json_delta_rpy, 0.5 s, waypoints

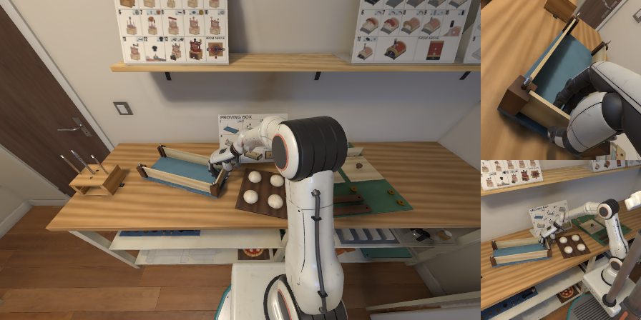R 592 262 950, 1 2 -100, 28 96 2, 27, tips 21 42 176, 33 91 178, 9 91 178, -14 57 93, -31 56 83. Base. Head 0 44. Camera 24 157 1615, 72 0 -70, 0 -100 0

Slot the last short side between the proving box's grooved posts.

{"arm": {"position": {"x": -0.8, "y": -0.1, "z": 42.3}, "index": {"index_x": 0.0, "index_y": 0.1, "index_z": 0.0}, "middle": {"middle_x": -0.4, "middle_y": 0.0, "middle_z": 0.0}, "ring": {"ring_x": 0.0, "ring_y": 0.3, "ring_z": 0.7}, "little": {"little_x": 0.3, "little_y": 0.1, "little_z": 1.0}}, "base": {"forward": 0.0, "left": -0.1, "turn_left": 0.0}}
